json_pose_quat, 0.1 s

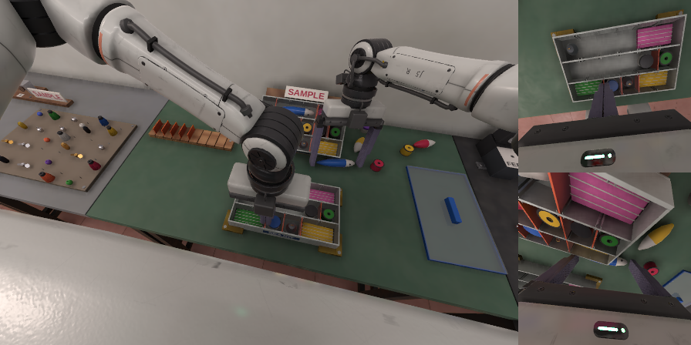R 520 -119 20, -29 -4 -96, 20 -98 -2, 121. L 307 37 39, 0 0 -100, 0 -100 0, 0. Base. Camera 137 15 484, 54 12 -84, 22 -98 0
{"right": {"position": [0.520, -0.119, 0.020], "rotation": [0.006, 0.984, 0.102, -0.149], "gripper": 0.121}, "left": {"position": [0.307, 0.037, 0.039], "rotation": [0.001, -1.000, 0.001, -0.001], "gripper": 0.000}, "base": [0.000, 0.000, 0.000]}

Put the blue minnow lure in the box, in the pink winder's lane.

{"right": {"position": [0.523, -0.121, 0.017], "rotation": [0.012, 0.985, 0.094, -0.147]}, "left": {"position": [0.307, 0.037, 0.040], "rotation": [0.001, -1.000, 0.001, 0.001]}}
